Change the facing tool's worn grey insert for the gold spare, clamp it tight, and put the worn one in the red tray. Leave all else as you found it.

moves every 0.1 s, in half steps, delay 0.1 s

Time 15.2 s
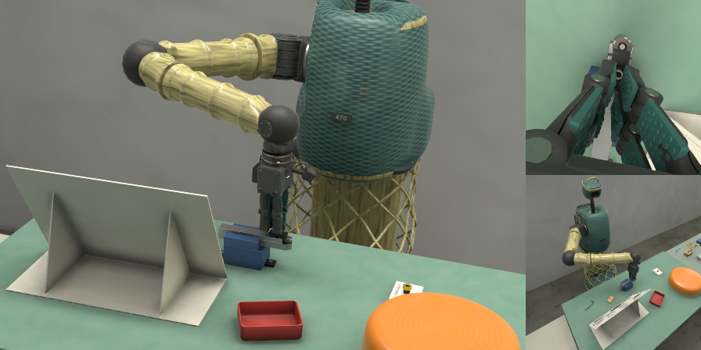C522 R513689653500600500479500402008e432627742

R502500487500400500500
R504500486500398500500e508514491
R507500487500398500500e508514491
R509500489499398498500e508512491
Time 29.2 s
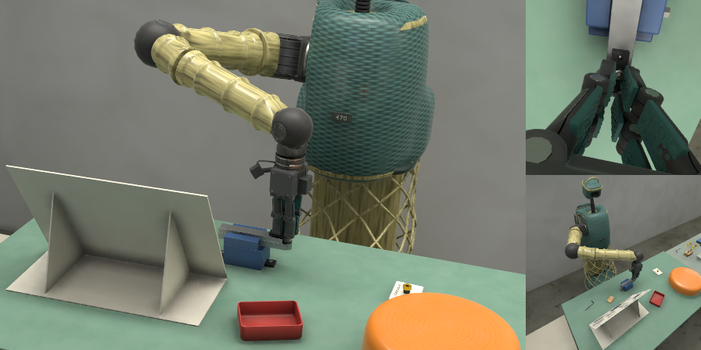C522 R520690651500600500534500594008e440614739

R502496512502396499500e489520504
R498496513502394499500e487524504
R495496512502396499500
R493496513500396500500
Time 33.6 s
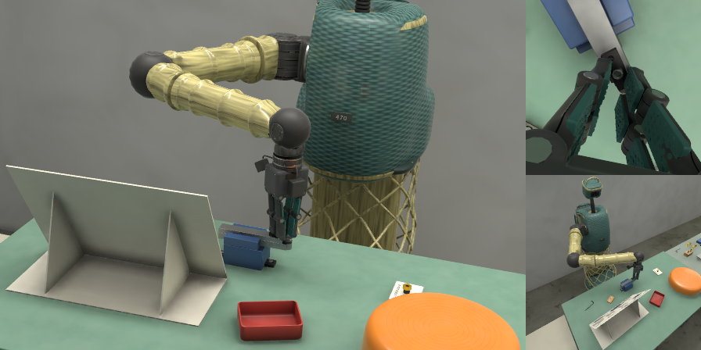C522 R518689649500600500594500534017e437632738

R487498500500606500500e494496506
R488500502500606500500e494494506
R489498505499606503500e490494509
R490498507499604503500
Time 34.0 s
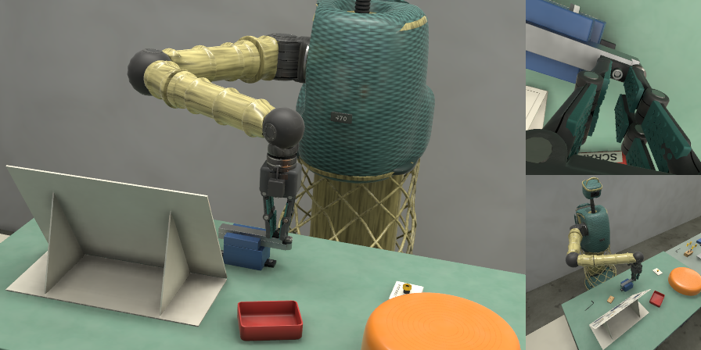C522 R515689649500600500590500457017e435631739

R490500509500602500500
R490500509500602500500
R493500511500602500500
R497498511500600500500e490496509
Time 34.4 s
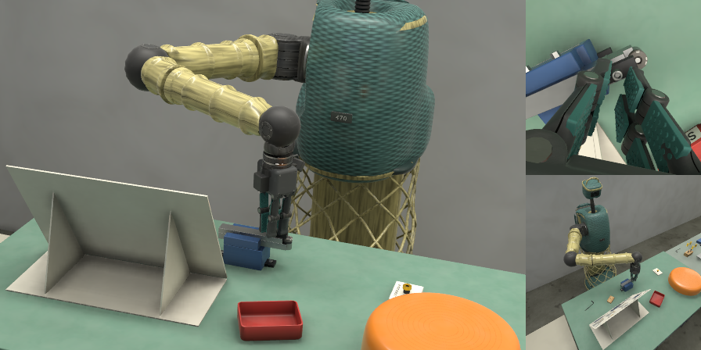C522 R513689651500600500536500407017e433628741

R500498513500600500500e494496506
R500500515500600500500e495490506
R504500513501600502500e494488508
R506498513501600502500e499492503
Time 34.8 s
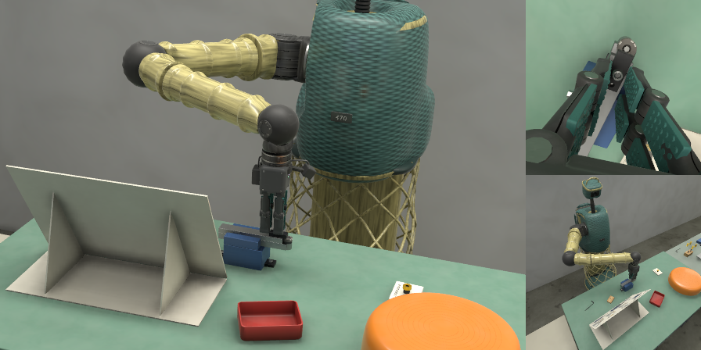C522 R513689654500600500463500407017e432627743

R509498510500600500500
R509500508500600500500
R511500507500600500500
R513500507501602502500e506486498
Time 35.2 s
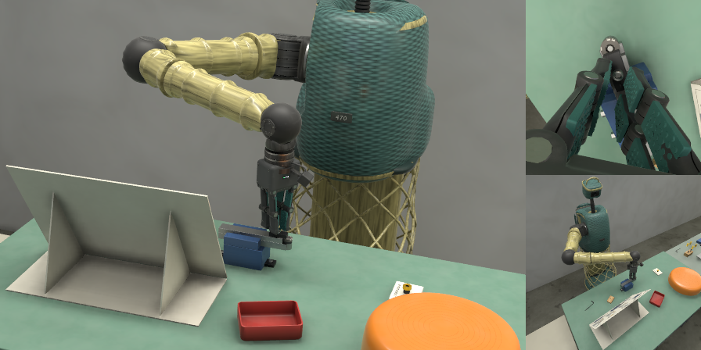C522 R515689656500600500410501456017e432624743

R514498504499600503500e507490496
R513500500498600501500
R514500498500600500500
R513500496500600500500
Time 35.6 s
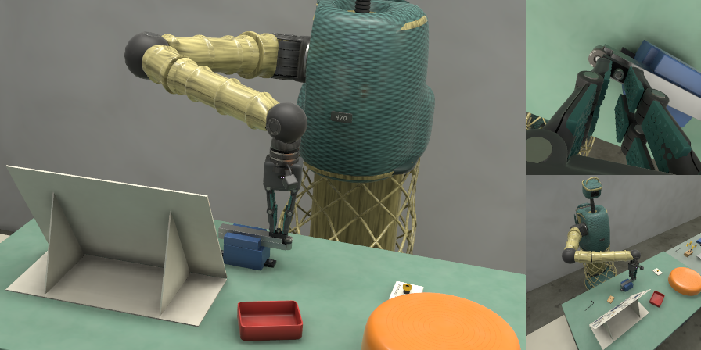C522 R518689656500600500404500529017e434621742

R512498492500602500500e511486495
R510498491500604500500e511488495
R508500491500604500500e512490492
R507500489499604503500e513482494
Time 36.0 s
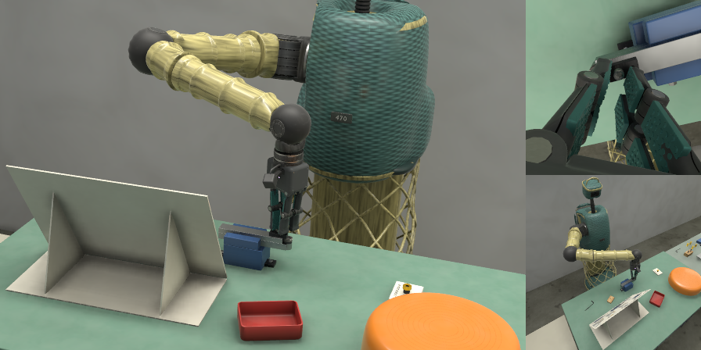C522 R520689654501600500451500587017e437618740

R505498488499604503500e513482494
R502498487500602500500
R498502488500596500500
R497504490500574500500
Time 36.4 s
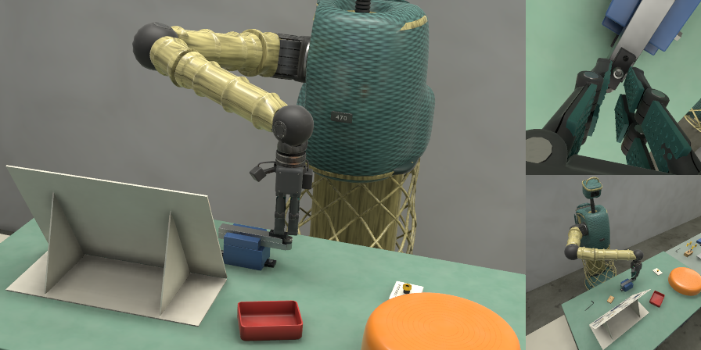C522 R520689651500600500524500597017e440614739

R498500494500546500483
R499498498500522500500
hold
hold
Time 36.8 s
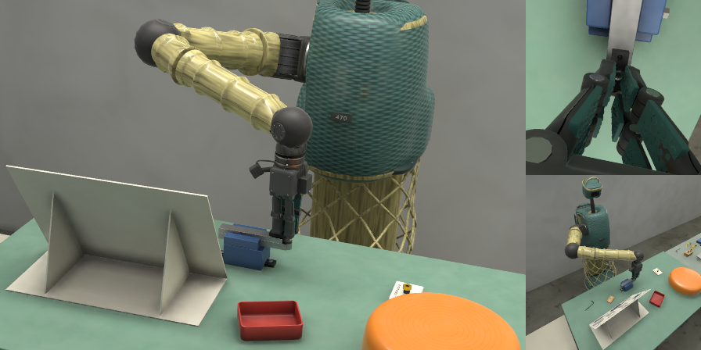C522 R520689651501600500545499589009e440613739

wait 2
R504498505500456500500e494512502
R504498511500410500500
R502498514500392500500
R500498513500394500500
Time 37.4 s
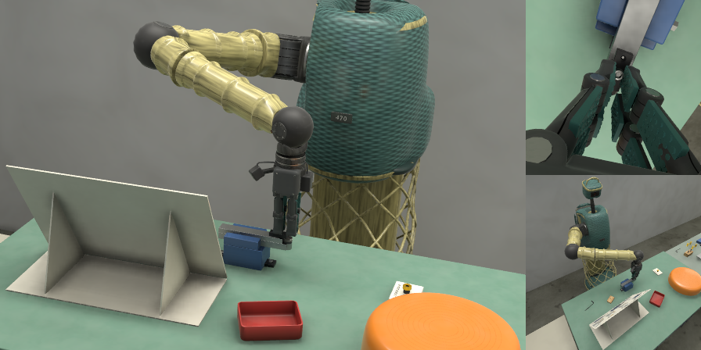C522 R520689652500600500504500600009e439615739

R498498513500396500500e483522507
R495498510501396497500
R492498509501394497500
R490498507500396500500
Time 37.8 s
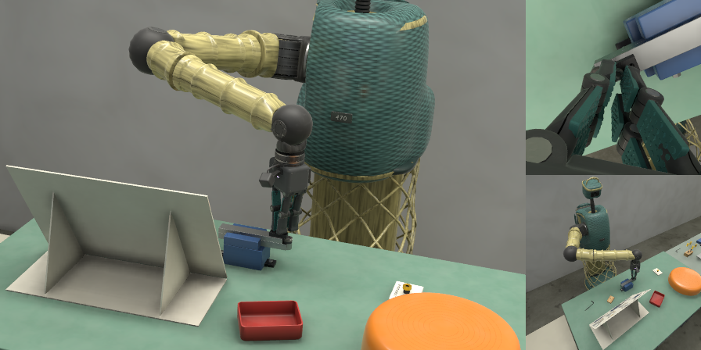C522 R519689655501600500433500574009e435619741

R489498505500396500500e489516505
R489498504500398500500e489518505
R490498501500398500500e491516505
R489498497500398500500e491516505
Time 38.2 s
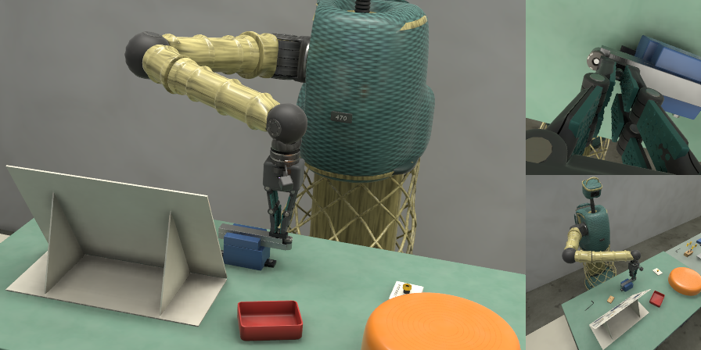C522 R517689656500600500400500507009e433623742

R490498495500400500500
R489500493499400498500
R491500492499400498500
R495498489500400500500
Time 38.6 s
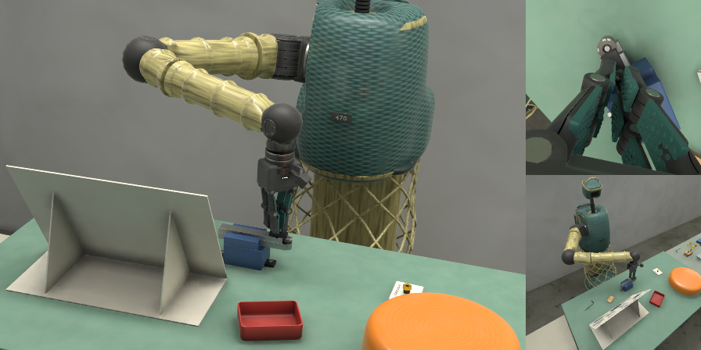C522 R514689655501600500423501437009e432625743

R496498489500400500500e503514495
R498498488500400500500e503516495
R500498487499400498500e503514495
R502498487499400498500e506512492
